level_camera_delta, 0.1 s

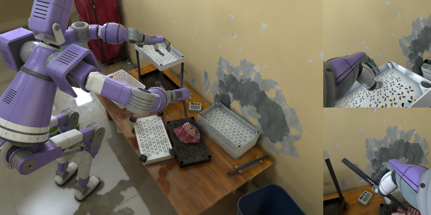R 98 923 1060, 17 73 66, 97 -26 4, 10, tips 16 33 124, 22 59 125, 4 58 125, -13 56 121. L 2 797 1310, 46 89 2, -83 44 -35, 26, tips 15 -26 125, 21 -67 125, 4 -67 125, -13 -68 122. Base. Camera 1164, -2 69 72, 100 3 0

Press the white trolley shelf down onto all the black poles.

R529491492507517504490t501528488i498483493m500492496r500497499 L500500500500500500501t500500500i500499500r500501500
